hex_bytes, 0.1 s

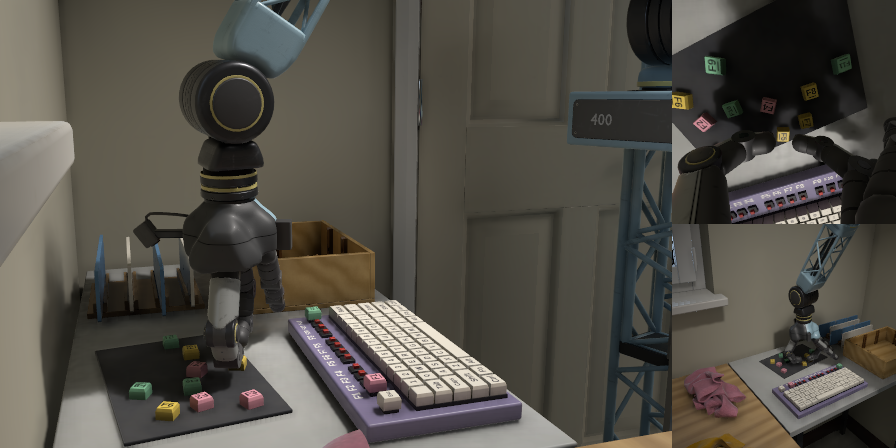R -113 282 738, 0 100 7, 5 -7 100, 19, tips 0 -22 158, 30 124 157, 0 20 161, -30 123 159. Base. Camera 306, 0 18 98, 100 0 0

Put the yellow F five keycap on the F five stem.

7FE7FE820800800800DFC800800800800800800800800800800800800800800800
